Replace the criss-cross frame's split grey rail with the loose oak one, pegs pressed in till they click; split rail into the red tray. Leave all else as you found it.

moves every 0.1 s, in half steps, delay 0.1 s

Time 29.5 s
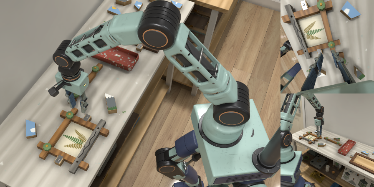C554 R453765419500600500410500544036e520641396

R533500399
R530506406
R525518417
R520528433
R512536462
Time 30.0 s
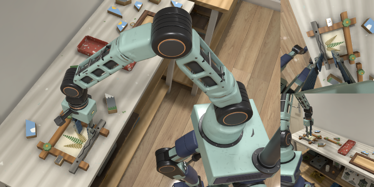C554 R460767394500600500410500544036e524637385

R504538486
R501534498
R500522500
R500510500
hold
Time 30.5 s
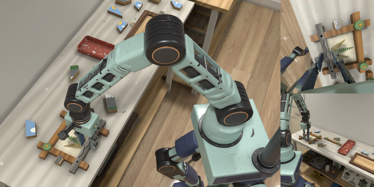C554 R461775390500600500410500544036e520640385

hold
R500498500500500500464
hold
hold
hold
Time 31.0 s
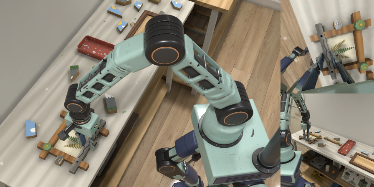C554 R461775390500600500410500544022e520640385

hold
hold
hold
R500492500
R500482500
R501468503
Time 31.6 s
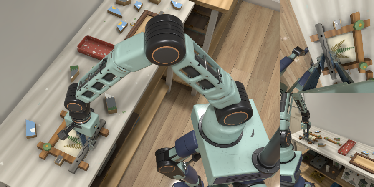C554 R461774390500600500410500544021e521639385

R500454504
R503452523500506500500
R505460548500514500500
R507474569500522500500
R508488582500532500500
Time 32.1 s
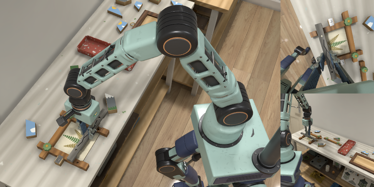C554 R462763397500600500414500550021e527635387

R510498587500536500500
R508500588501536498500
R508500586501536498500
R509500585500538500500e489508519
R509500589502538501500
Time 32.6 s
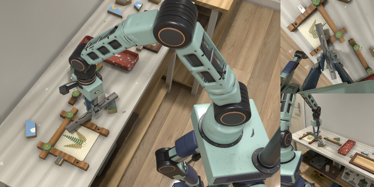C554 R465763424500600499438501579021e526636396

R508500586502536501500
R508500586502536501500
R510500587502536501500
R509500589500538500500
R510500587500536500500
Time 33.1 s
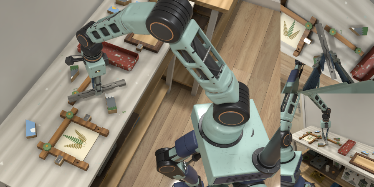C554 R468763446500600500466500594021e524638402

R508500586500536500500
R508500586502538501500
R508500586502536501500
R508500586500536500500
R508500588500538500500
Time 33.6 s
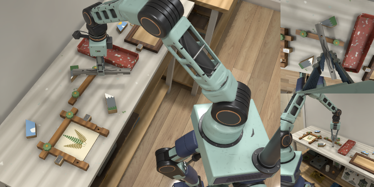C554 R471762472500600500504500600021e518646415

R510502587502536501500
R510502587502536501500
R508502586500536500500e484542543
R509504585500532500500
R510510574502524501500
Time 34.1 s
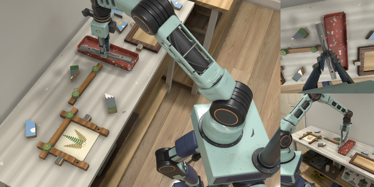C554 R473763494500600499535501594021e515655425

R507514555502516501500
R502516531
R499512513
R500504504
hold
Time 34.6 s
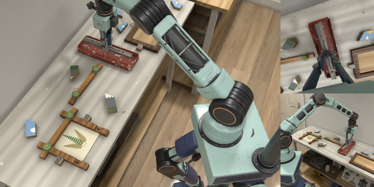C554 R475766504500600500544500590021e514662433

hold
R500512500
R500528500
R500540500
R500538500
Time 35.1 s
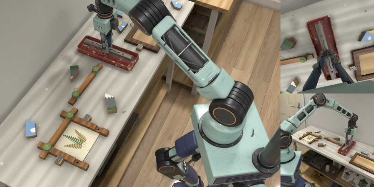C554 R475772504500600500544500590021e513665434

R502530501
R500520500
R500508500
hold
hold
R500500500
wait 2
